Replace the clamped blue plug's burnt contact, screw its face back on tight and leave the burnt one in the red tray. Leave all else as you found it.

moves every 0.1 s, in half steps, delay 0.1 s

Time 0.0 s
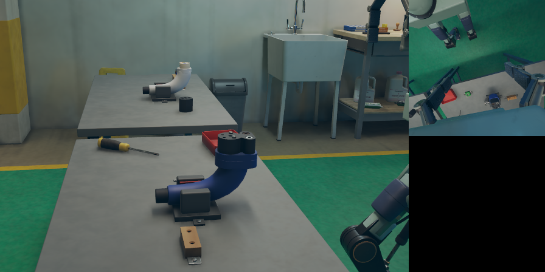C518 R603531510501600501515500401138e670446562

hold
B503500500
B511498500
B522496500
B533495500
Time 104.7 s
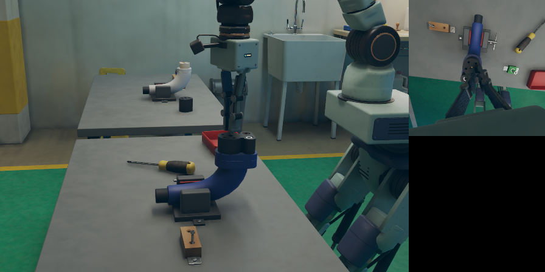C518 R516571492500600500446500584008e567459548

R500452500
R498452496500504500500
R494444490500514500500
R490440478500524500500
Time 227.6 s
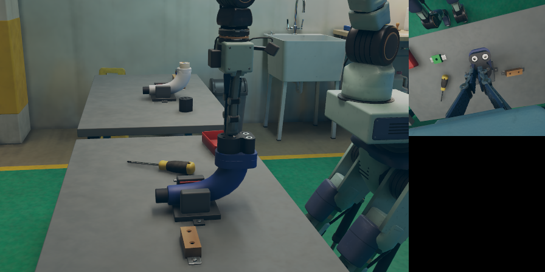C518 R516573491500600500512500401008e578458533

R500498500500612500500
R500498500500614500500
R500498500500614502500
R500498500500614502500
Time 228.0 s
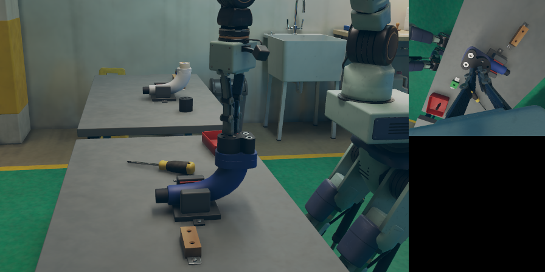C518 R516573491500600500433500426008e581458529

R500498500500614500500
R500498500500614500500
R500498500500614502500
R498498500500614502500
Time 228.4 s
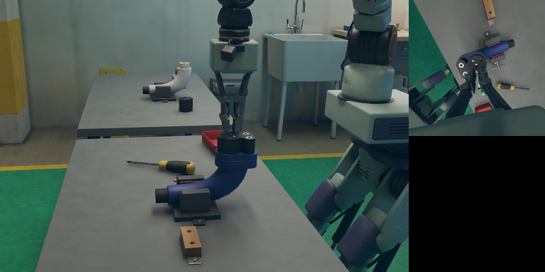C518 R516573492500600500400500502008e584459525

R498498500500614502500
R498496500500614502500
R498496500500606502500
R498496500500564500500
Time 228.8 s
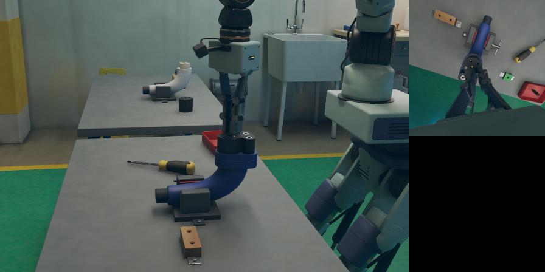C518 R516573491500600500436501577008e587460520

R498496500500522500500
hold
R498496500500500502500
hold
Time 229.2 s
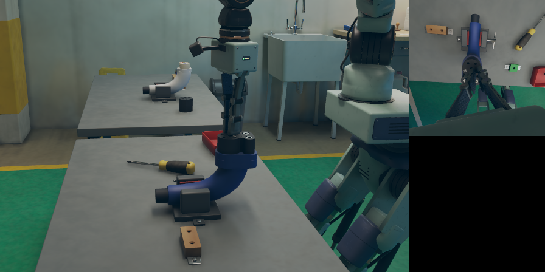C518 R516573491501600500452501588008e588461518

hold
R498496500500452500510
R498496500500404500506
R498496500500384500500
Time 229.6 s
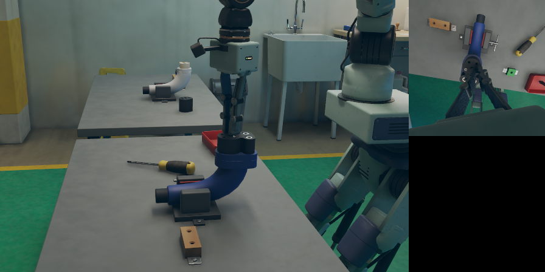C518 R516573491500600500433500574013e587461519

R502500500502384500500
R502500500500386500500e490496516
R500500500500386498500
R500502500500386498500
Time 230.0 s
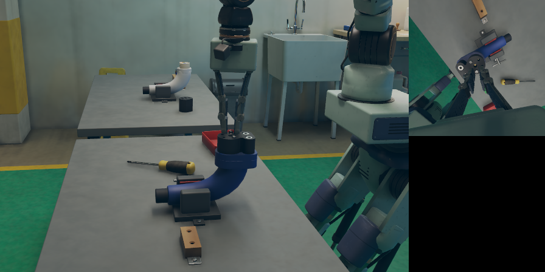C518 R516572491500600500400500497014e585459524

R500502500500386500500
R502500502500386500500
R502498500500384498500
R500500500500386498500
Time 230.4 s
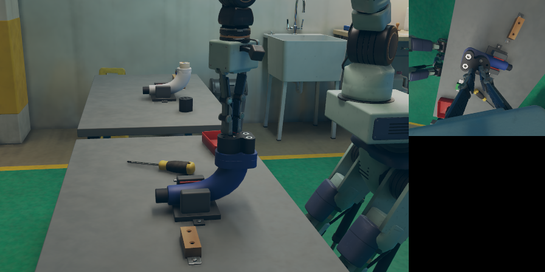C518 R516572492500600500437500422014e582458528

R500500500500386500500
R500500500500388500500
R500500500500386500500
R500500500500386498500
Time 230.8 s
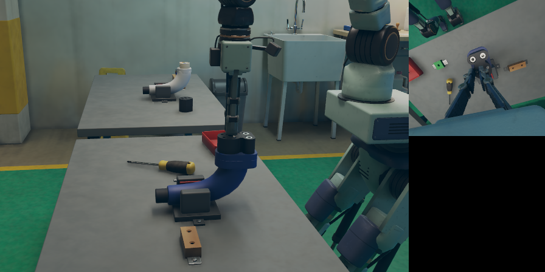C518 R516572491500600500517500402014e579457533

R500500500500386498500
R500500500500386500500
R500500500500386500500
R500500500500386500500
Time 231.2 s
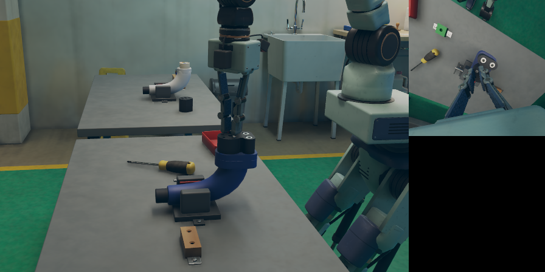C518 R516572491500600500586500449014e576457537

R500500500500384498500
R500500500500384498500
R500500500500386500500e492500512
R500500500500386500500
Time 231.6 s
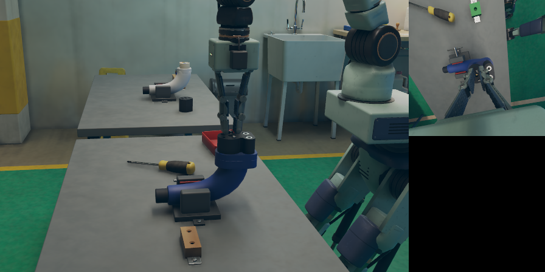C518 R516572491500600500595500532014e573458541

R502500500500386500500
R500500502500386498500
R500500502500386498500
R500500500498386500500
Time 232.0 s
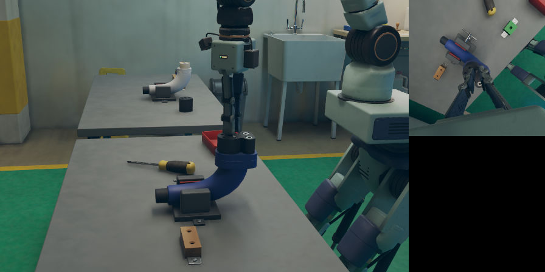C518 R516572492500600501538499592014e570458544

R500500500498386500500
R500500500500386500500
R500500498500394500500
R500500500498434500500
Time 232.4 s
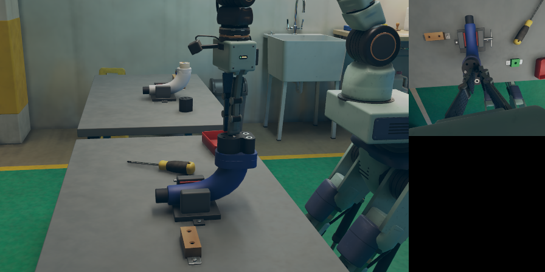C518 R516572492500600500455500590014e567459548

R500500500500476500500
R500500500
hold
R500500500500510500486
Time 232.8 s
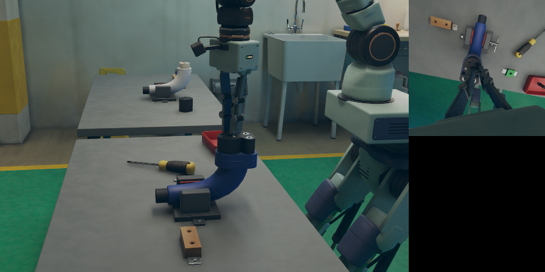C518 R516572492500600500438499579014e565460550

R500500500500548500500
R500500500500590500500
R500500500500610500500
R500500500500614500500
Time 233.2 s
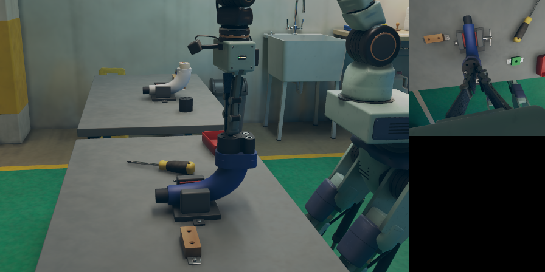C518 R516572492500600500479500598008e567459548

R500500500500616500500
R500500500500616500500
R500500500500614500500
R500500500502614500500
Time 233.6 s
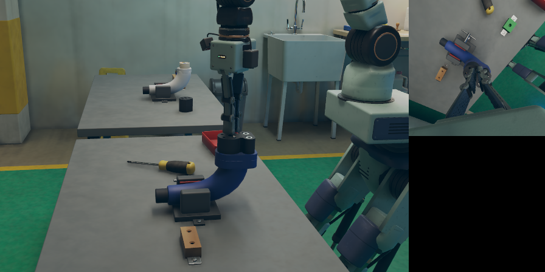C518 R516572491500600499561500579008e570458544

R500500500502614500500
R500500502500614502500e520496476
R500500502500614502500
R500500500502614500500
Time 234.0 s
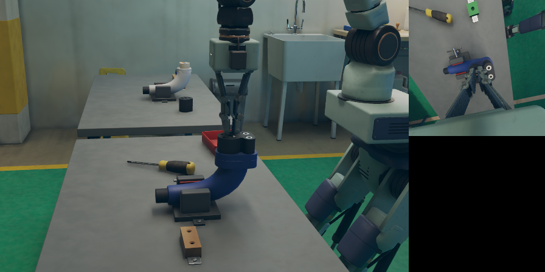C518 R516572491500600499600500506008e573457540

R500500500502616500500
R500500500500616500500
R500500502500614500500
R500500500500614500500
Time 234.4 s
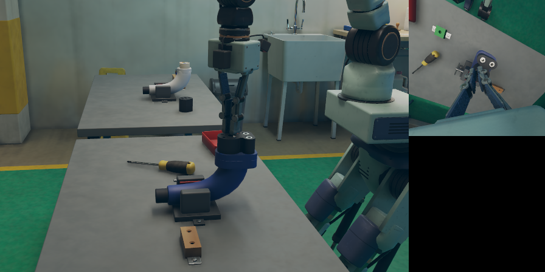C518 R516572491500600500569500428008e576457536

R500500500500612502500
R500500500500614502500
R500500500500614500500
R500500500500612500500
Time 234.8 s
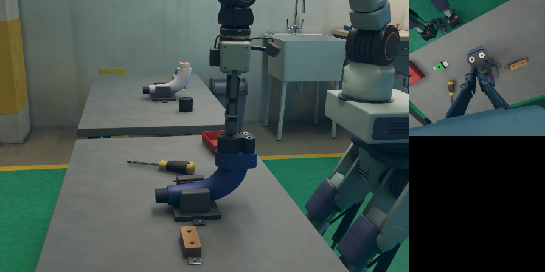C518 R516572491500600500491500400008e579457532

R500500500500614500500
R500500500500614500500
R500500500500614502500
R500500500500614502500
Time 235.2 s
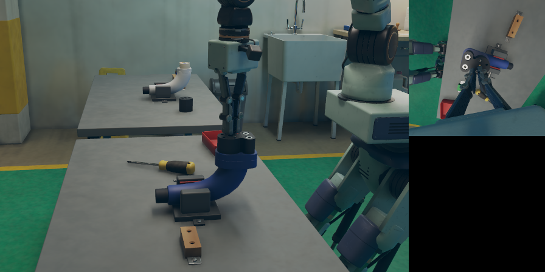C518 R516572491500600500419500441008e581458528

R500500500500616500500
R500500500500614500500
R500498500500614502500
R500498500500614502500
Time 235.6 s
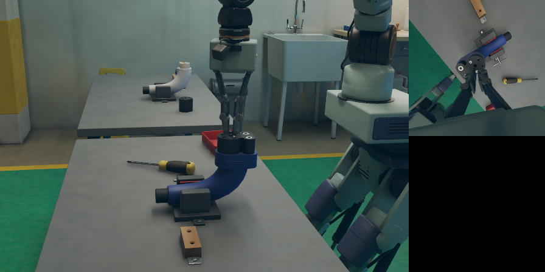C518 R516573491500600500403500523008e584459524

R500498500500614500500e520512468
R498498500500608500500
R498498500502566502500
R498498500502524502500
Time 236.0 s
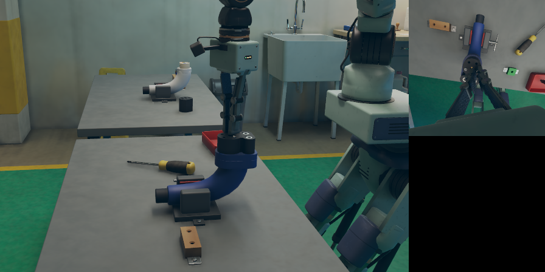C518 R516573491501600500448501586008e588461518

hold
hold
R500498500500452500510
R500498500500404500507
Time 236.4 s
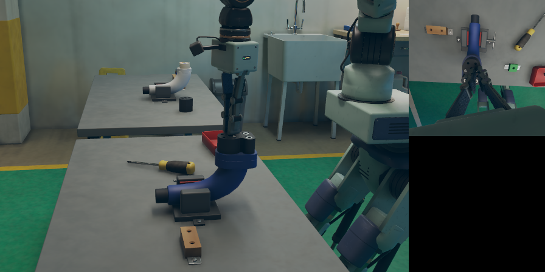C518 R516573491500600500448500586008e589461517

R500498500500386498500
R502500500500386498500
R500502500500386500500
R500500500500386500500
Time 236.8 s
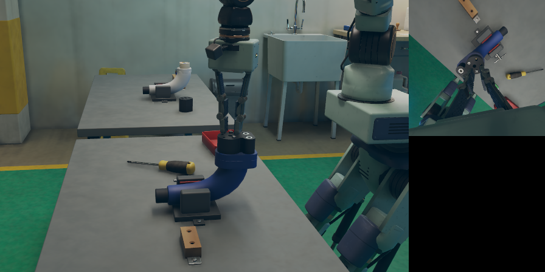C518 R516572491500600500402500518016e585459522

R500500500500386498500
R500500500500386498500
R502500500500388500500
R502500500500386500500
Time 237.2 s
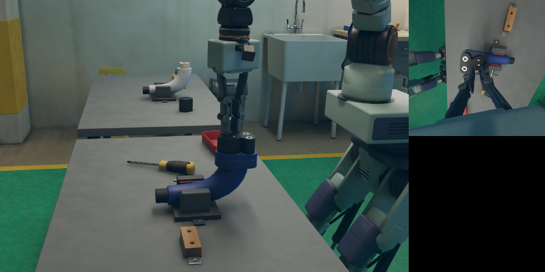C518 R516572491500600500422500437015e582458527

R500500502500386498500
R498500500500386498500
R500500500500386500500
R502500500500386500500
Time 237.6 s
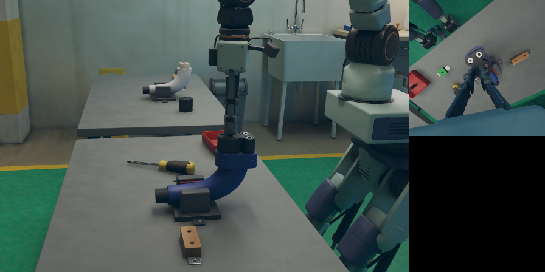C518 R516572491500600500496500400015e579457532

R500500500500386498500
R498500500500386498500
R500500500500386500500
R502500500500386500500e494500512
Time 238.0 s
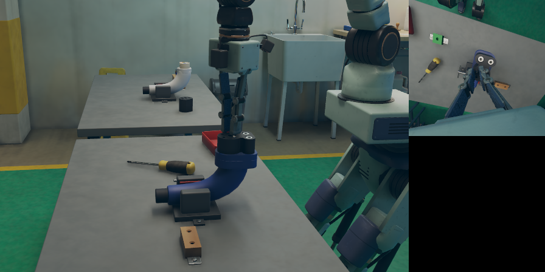C518 R516572491500600500573500432015e576457536

R500500500500386500500
R500500500500386498500
R500500502500386498500
R500500500500386500500
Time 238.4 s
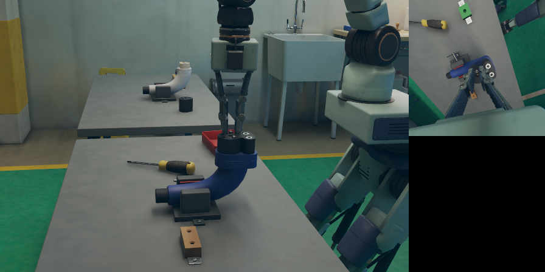C518 R516572492500600500599500511015e574457539

R500500500500386500500
R500500500500386500500
R500500500498386498500
R502500500498386498500
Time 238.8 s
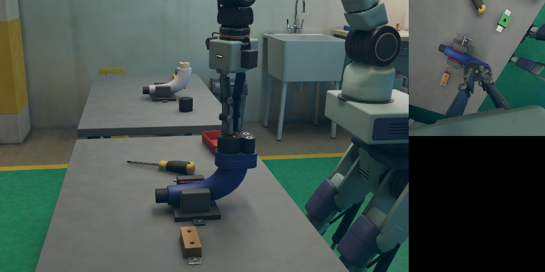C518 R516572491500600500557500582015e571458543

R500500500500386500500
R500500500500386500500
R500502500500386500500e486504514
R500502500498394500500
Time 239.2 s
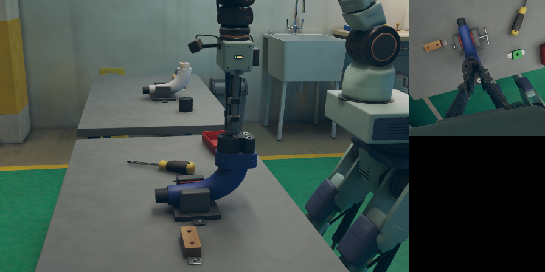C518 R516572492500600500475500597015e567459547

R502500500498432500500
hold
hold
hold
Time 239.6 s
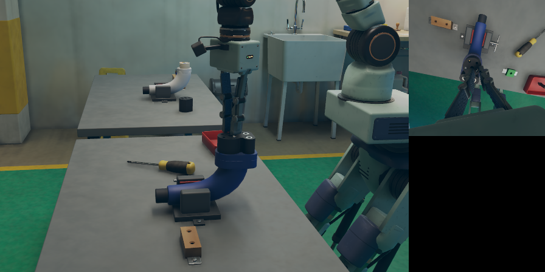C518 R516572492500600500438500579015e566459550

R498500500500548500485
R498500500500596500500
R498500498502614500500
R498500500502614500500
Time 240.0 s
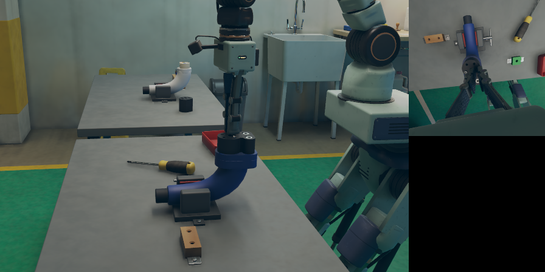C518 R516572492500600500480500598008e567459548

R498500500500614500500
R498500502500614502500
R498500502502614502500
R498500502502614500500
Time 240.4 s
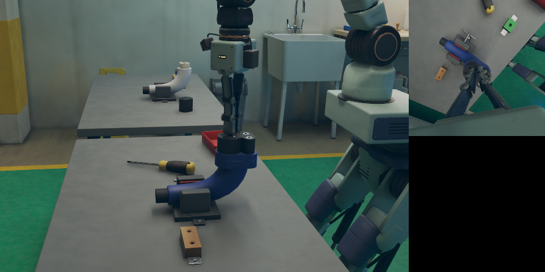C518 R516572491500600499561500580008e570458544

R498500502500614500500
R500500502500614500500
R500500502502614500500
R500500502502614500500
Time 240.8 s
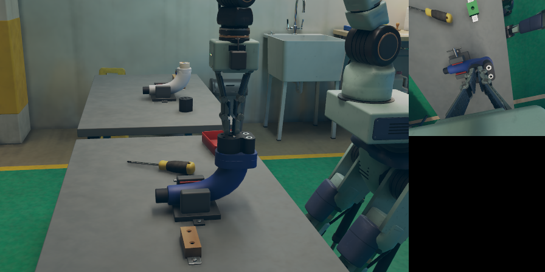C518 R516572491500600499600500506008e573457540

R500500502502614500500
R500500502502614500500
R500500502500614500500
R502500502500614500500
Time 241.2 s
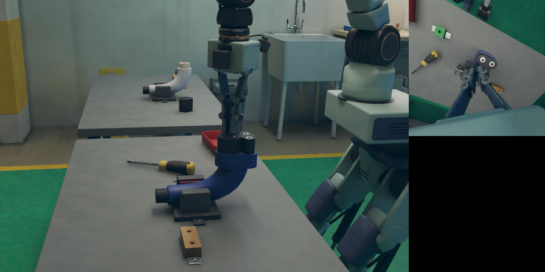C518 R516572491500600500570500429008e576457536

R502500502502616500500
R502500502502614500500
R502500502500614500500e518502476
R502500500500614502500
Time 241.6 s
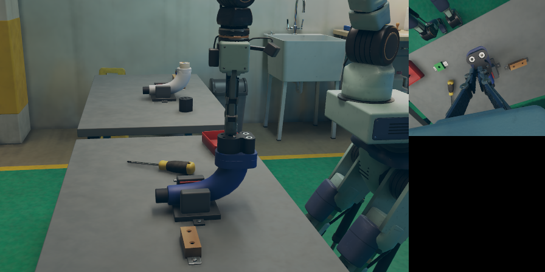C518 R516572491500600500491500400008e578457533

R502500500502614502500
R502500500500614500500
R500500500500616500500
R500500498500614500500
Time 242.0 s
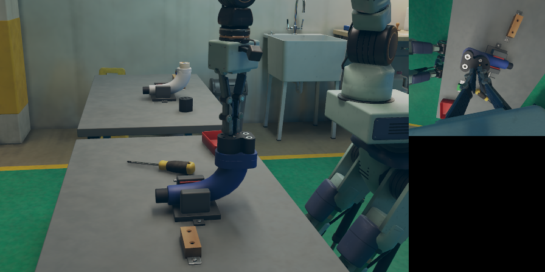C518 R516573492500600500419500442008e582458528

R500498498500614502500
R500498498500614502500
R500498498500614502500
R498498498500616502500
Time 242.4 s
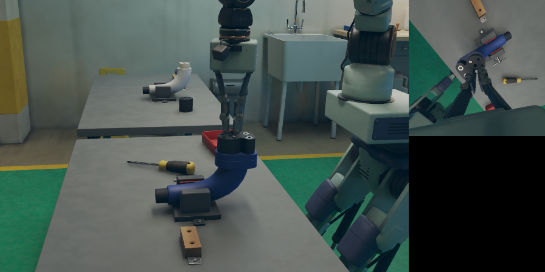C518 R516573492500600500403500523008e585459523

R498498498500614502500
R498498498500606502500
R498498498500566502500
hold
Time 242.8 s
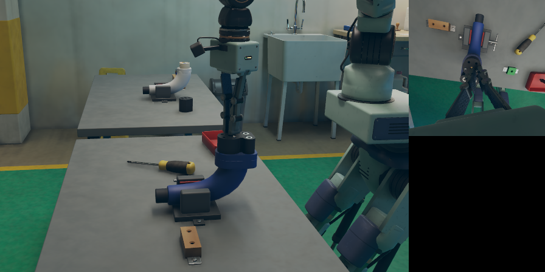C518 R517573491501600500448500586008e588461518

hold
hold
R498498500500452500510
R498496500500404500507
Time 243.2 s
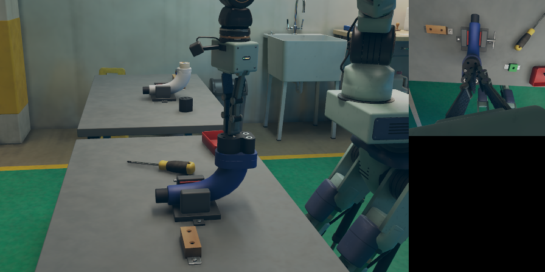C518 R517573491501600501448500586008e588461517

R498496500498386500500
R500500500500384500500
R500502502500386500500
R500500500500386498500
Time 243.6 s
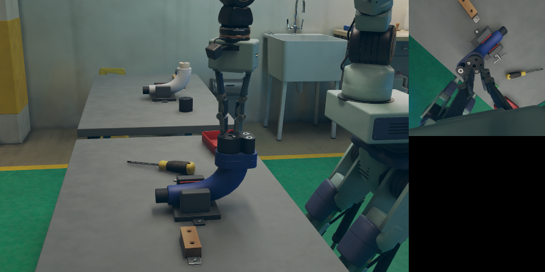C518 R516572491500600500402500518018e585459523

R500500500500386498500
R500500500500384500500
R500500500500384500500
R500500500500386498500
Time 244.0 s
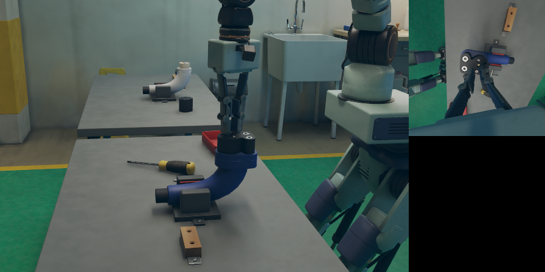C518 R516572491500600500422500437015e582458528

R500500500500388498500
R500500502500386500500e492498514
R502500502500386500500
R502500498500386498500
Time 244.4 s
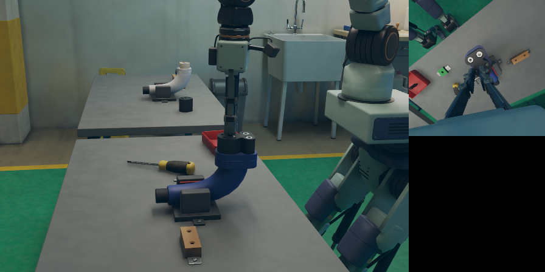C518 R516572492500600500497500400015e579457532

R498500500500386498500
R500500500500386500500
R500500500500386500500
R500500500500386500500
